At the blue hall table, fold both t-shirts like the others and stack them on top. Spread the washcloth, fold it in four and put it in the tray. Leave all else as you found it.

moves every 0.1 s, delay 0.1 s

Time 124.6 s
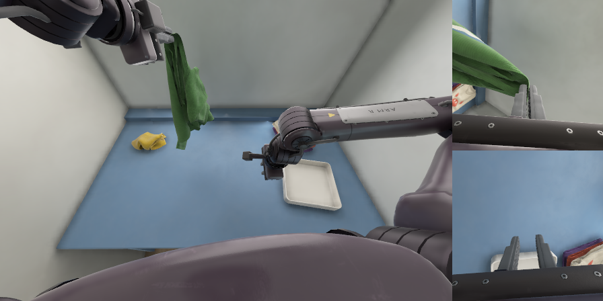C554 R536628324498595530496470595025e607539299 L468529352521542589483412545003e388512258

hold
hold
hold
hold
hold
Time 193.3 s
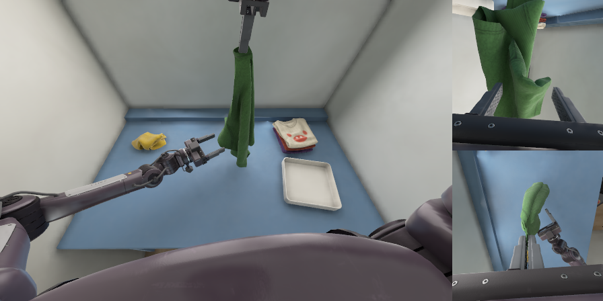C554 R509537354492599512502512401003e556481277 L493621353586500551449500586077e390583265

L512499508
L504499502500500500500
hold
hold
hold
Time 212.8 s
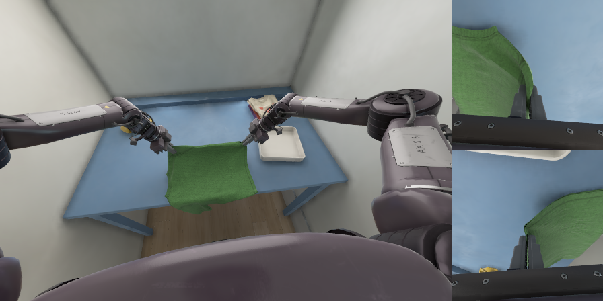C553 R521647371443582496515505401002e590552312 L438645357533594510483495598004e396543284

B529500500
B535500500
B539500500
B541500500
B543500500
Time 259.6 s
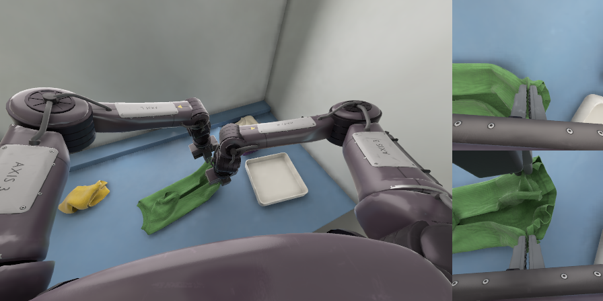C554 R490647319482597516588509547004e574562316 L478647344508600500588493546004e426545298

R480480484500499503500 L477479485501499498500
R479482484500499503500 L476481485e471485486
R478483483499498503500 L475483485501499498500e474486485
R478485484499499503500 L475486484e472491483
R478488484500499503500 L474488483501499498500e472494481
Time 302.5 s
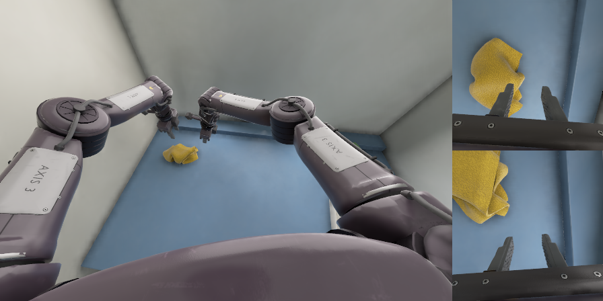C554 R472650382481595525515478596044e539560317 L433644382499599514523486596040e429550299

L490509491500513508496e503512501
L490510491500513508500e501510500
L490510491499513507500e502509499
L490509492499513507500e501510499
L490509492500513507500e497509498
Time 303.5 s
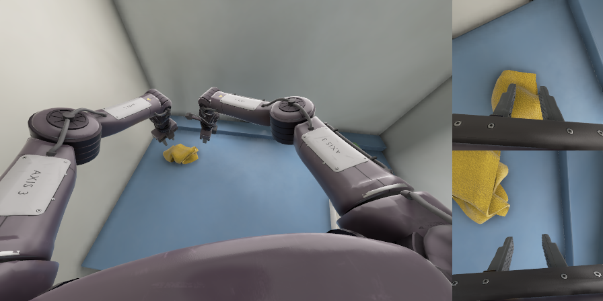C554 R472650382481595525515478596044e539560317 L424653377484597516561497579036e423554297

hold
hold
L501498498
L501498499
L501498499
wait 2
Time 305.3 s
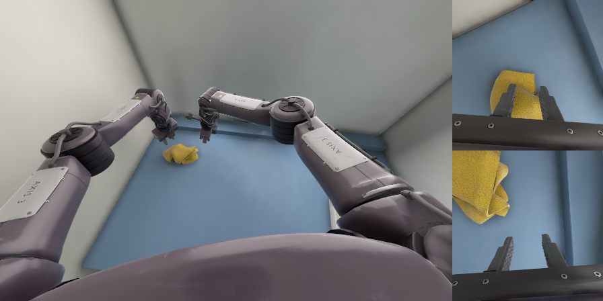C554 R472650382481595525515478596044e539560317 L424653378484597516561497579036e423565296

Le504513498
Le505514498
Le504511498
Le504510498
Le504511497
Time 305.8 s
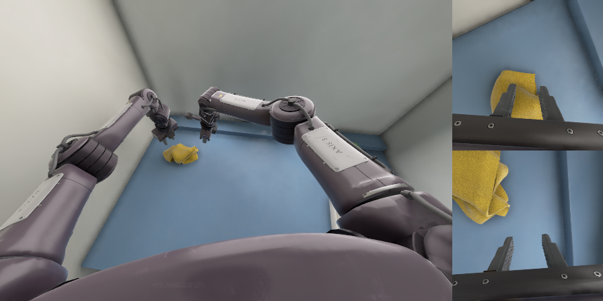C554 R472650382481595525515478596044e539560317 L424652377484597516561497579036e422571294

Le504512497
Le504512497
Le504512496
Le504513495
Le505514495
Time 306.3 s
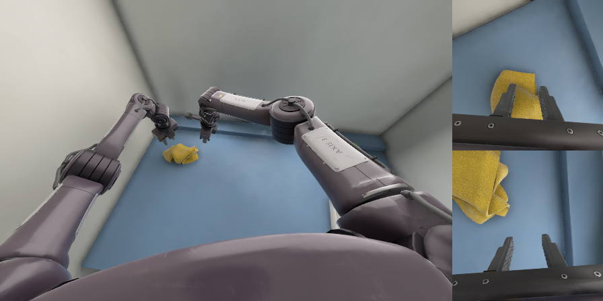C554 R472650382481595525515478596044e539560317 L424652377484597516561497579036e421579291

Le505514495
Le506514494
Le507514494
Le507514494
Le508514493
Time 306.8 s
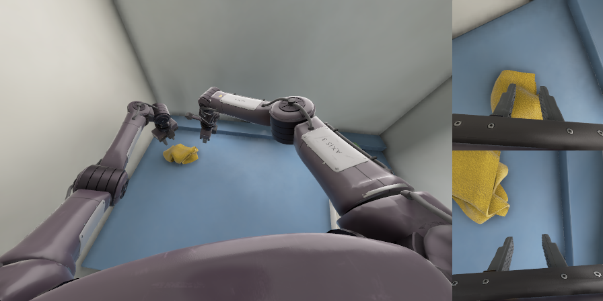C554 R472650382481595525515478596044e539560317 L424652377484597516561497579036e424588286

L501499498500500500496e508513493
L499503500499500499500e506503499
L496510503497500498500
L495513505496500498500
L495515503496499498500
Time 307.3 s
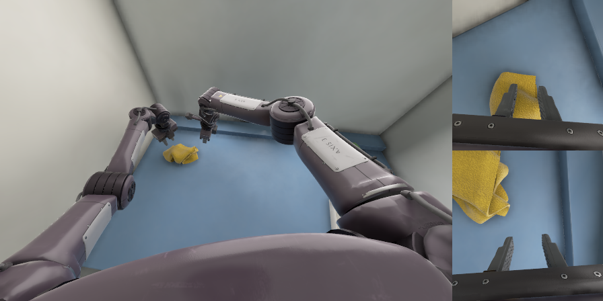C554 R472650382481595525515478596044e539560317 L423656379486598513561498579032e427592285

L497515501497499497500
L499515499498500498500
L501515497498500499500e511485510
L501516497e511490506
L502511496
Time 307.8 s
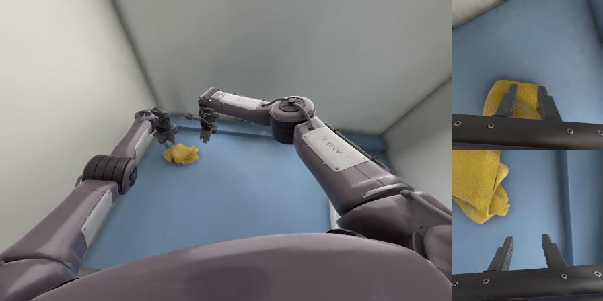C554 R472650382481595525515478596044e539560317 L421665380490599507560501580032e430582291

L502503496
hold
L501498496501500500497
L501498496501500500496
L501497495500500500508
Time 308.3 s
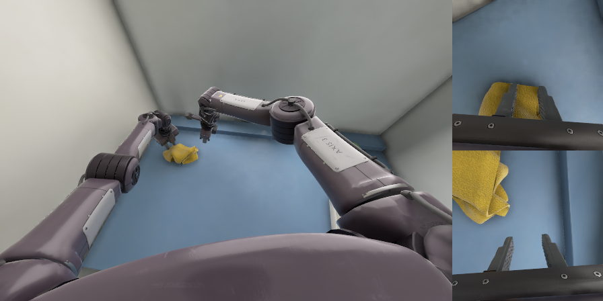C554 R472650382481595525515478596044e539560317 L422668380490599507560500580032e432582292

L501497496
L501498496500500500490
L501499495500500500503
L501499495
L501499496
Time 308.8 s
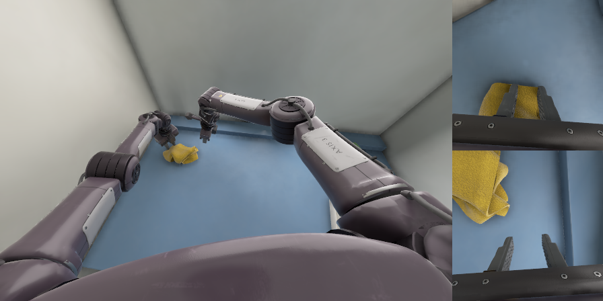C554 R472650382481595525515478596044e539560317 L421668380490599507560501580026e432581293

L501499495
L501498495
L500499495
L501499495
hold
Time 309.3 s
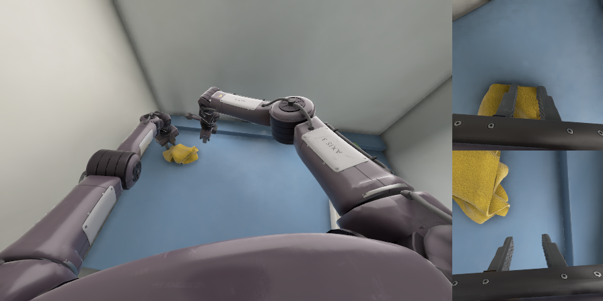C554 R472650382481595525515478596044e539560317 L421669380490599507560501580031e433580293

L501498495
L501499495
hold
hold
L501498495501500500497
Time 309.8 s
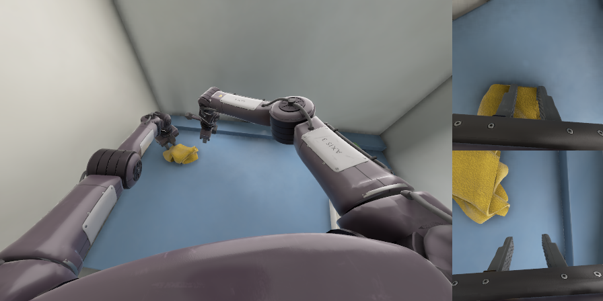C554 R472650382481595525515478596044e539560317 L421670381490599507560501580031e434579294

L501499495
hold
L501499495500500500496
hold
L501499495500500500497
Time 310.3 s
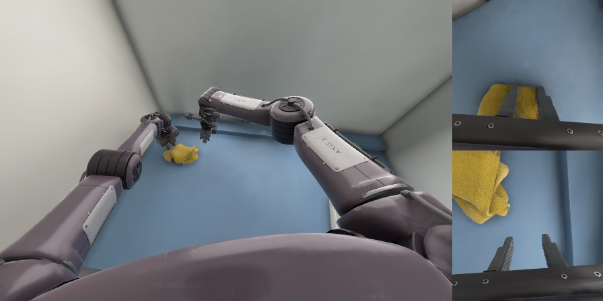C554 R472650382481595525515478596044e539560317 L421670381490599507560500580027e434580294

hold
L501500495500500500497
hold
L501500495500500500497
L501500495
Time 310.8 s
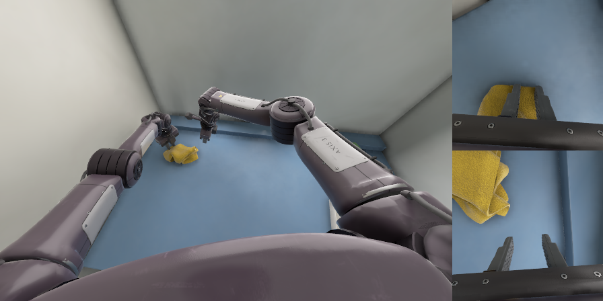C554 R472650382481595525515478596044e539560317 L421670381490599507560500580019e434579294

L501499495500500500497
hold
L502500494501500500497
hold
L501500494500500500497
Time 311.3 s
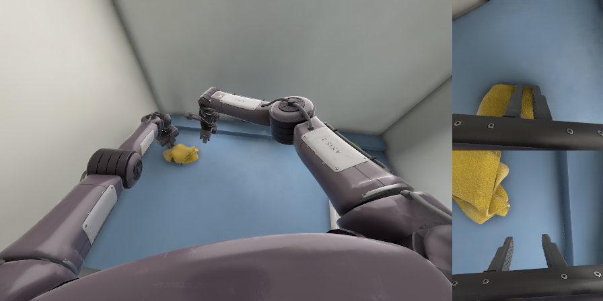C554 R472650382481595525515478596044e539560317 L421670381490599507560500580014e434579294

hold
L501501494500500500497
hold
L502500495500500500497
hold
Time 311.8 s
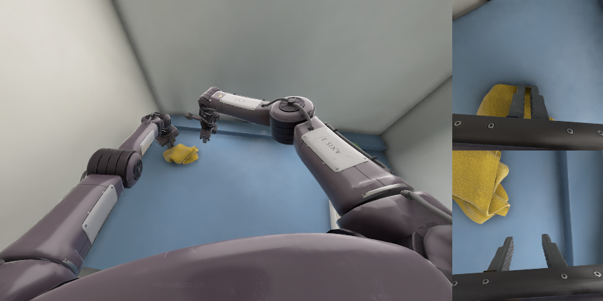C554 R472650382481595525515478596044e539560317 L421670381490599507560500580002e434579294

L501501494500500500497
hold
hold
hold
hold
hold
L501500494
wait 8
R502503496500498506496 L501496494500500500540e497508496
R503506493500495512500 L502492494
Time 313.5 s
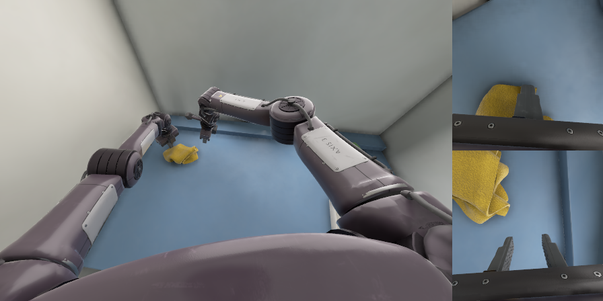C554 R472650382481595525515478596044e539560317 L421670381490599507560500580000e434579294

R504508492501494515500 L502490494
R501508492501494515500 L502489494500500501500
R499509494500495515496 L501491494501500501500
R496510495500495515500 L499493494502500502500
R494511496501496515496 L497496493502500503500
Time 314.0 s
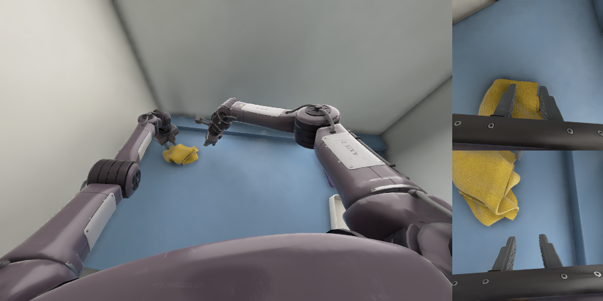C554 R472654379455587522510481598036e557567318 L421666380489599508561500580040e431586290

R492511496501496515500 L498497493503500504500
R492513496501496515496 L497497494504500505500
R491513497501497515500 L498498494504501504500
R488512497501498510496 L500500496
R487512497501499504500 L500502497501500501500
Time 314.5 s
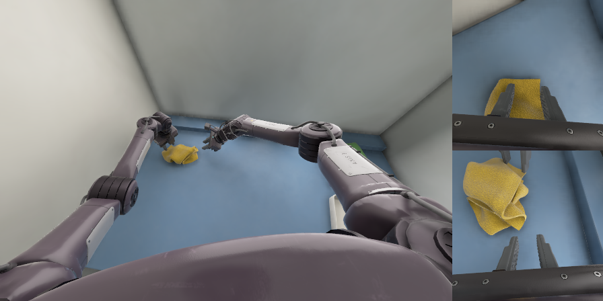C554 R468662378432571518508482598028e562578314 L420665378482597514561500579040e428596282

R491507498 L500501499
R498502499500500501500
hold
R501498498500500500500
hold
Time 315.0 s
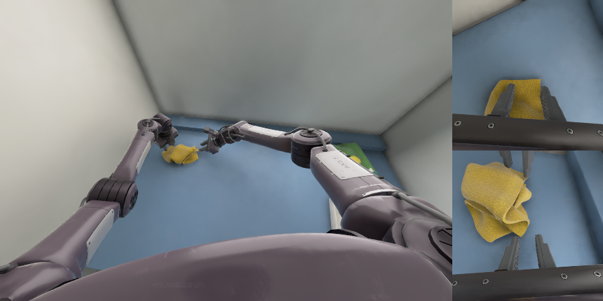C554 R464665377428567518508482598024e558581312 L420666378481597515561500579040e428596282

hold
hold
hold
R500498498
hold
hold
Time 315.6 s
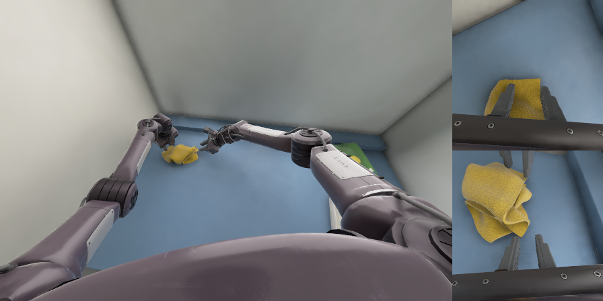C554 R464665377429568518508482598024e558581313 L420666378481597515561500579040e428596282

hold
R496502499 L498499498499497500500
R491505500 L496499498499495499500
R489505500 L496499498500495499500
R490503500 L497500497500495499500
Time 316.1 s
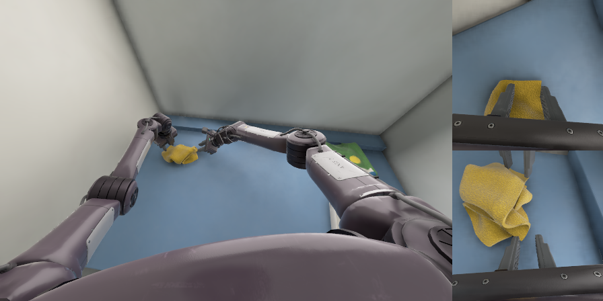C554 R461666378429568518508482598024e554582312 L419666378481597513557500582040e428595283

R490502499 L498501497
R490501499 L500501498
R489500499 L501503498500500500500
R489500498 L501504498
R494499498
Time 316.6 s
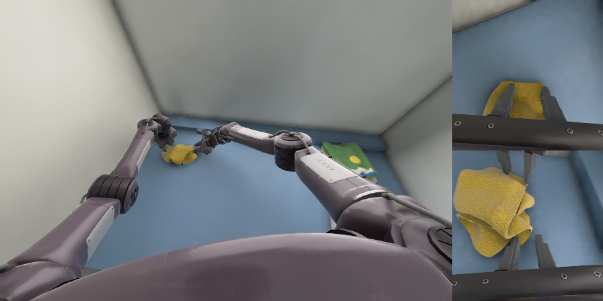C554 R455668378429568518508482598024e546583311 L418668378481598512554500584040e428594284

L501499498
R501498498
hold
hold
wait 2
R502499497
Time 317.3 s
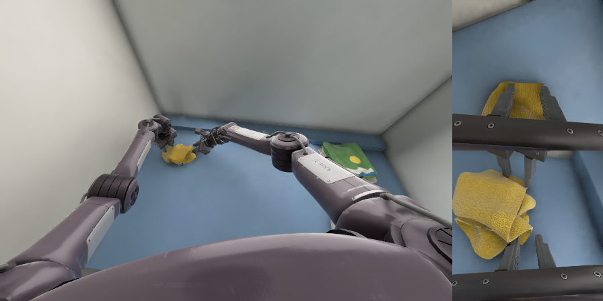C554 R454668378429568518508482598024e544583311 L418668378481598512554500584040e428594284

hold
hold
hold
R501499498500500500497
hold
hold
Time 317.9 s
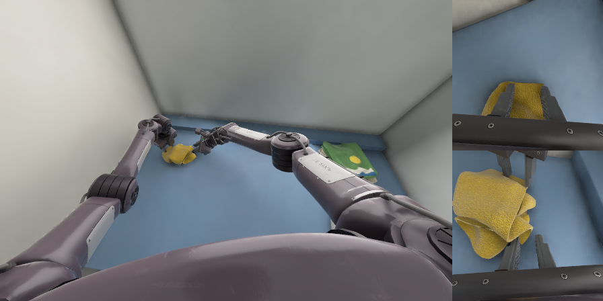C554 R454668378429568518508482598024e544583311 L418668378481598512554500584040e428594284

hold
hold
R501498498500500500497
hold
R501498498500500500497
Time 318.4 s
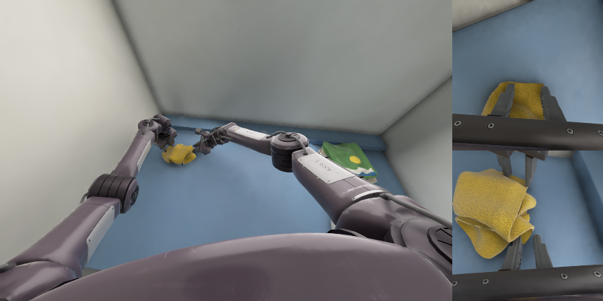C554 R454668378429568518508482598018e544583311 L418668378481598512554500584040e428594284

hold
R501499498500500500497
hold
R502499498500500500497
R502498498
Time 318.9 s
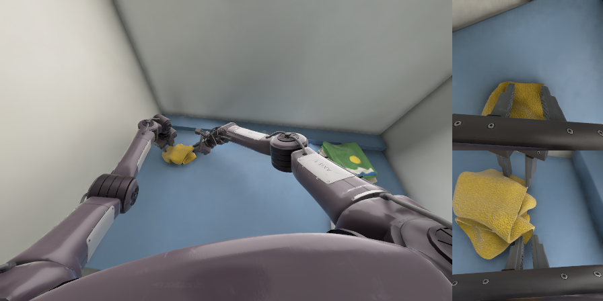C554 R454668378429568518508483598008e543583310 L418668378481598512554500584040e428594284

R502498498500500500497
hold
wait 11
L500500498
L500501498
L501501498
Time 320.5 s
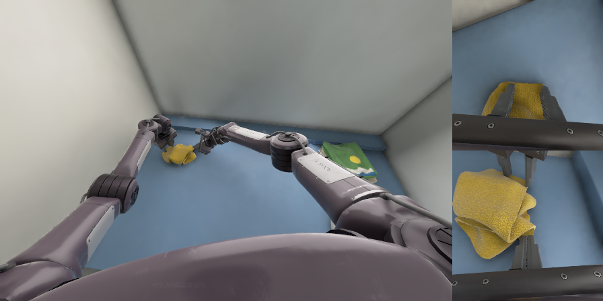C554 R454668378429568518508483598000e544583311 L418669378481598512554500584040e428594284

L501501498
L500501498
L500501498
L500502497
L501502497
